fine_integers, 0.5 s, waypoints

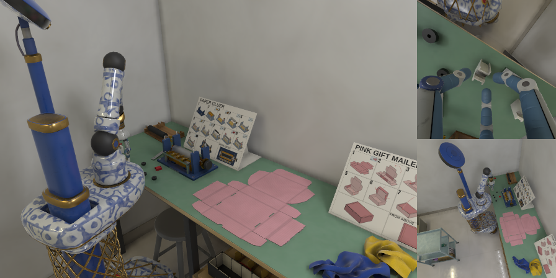R 340 214 66, 0 0 -100, 24 97 0, 36, tips 0 -37 147, 18 10 147, -18 10 147. Base. Camera -823 -1084 915, 76 49 -43, 52 -85 -6
33993,21408,6642,-3861,-31156,61,3611,0,-3710,14708,1765,1040,14685,-1784,1027,14688,0,0,0

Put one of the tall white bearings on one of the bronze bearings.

34163,21512,4242,-3908,-31185,2,3594,0,-3720,14706,1771,1057,14681,-1790,1044,14684,17,30,0
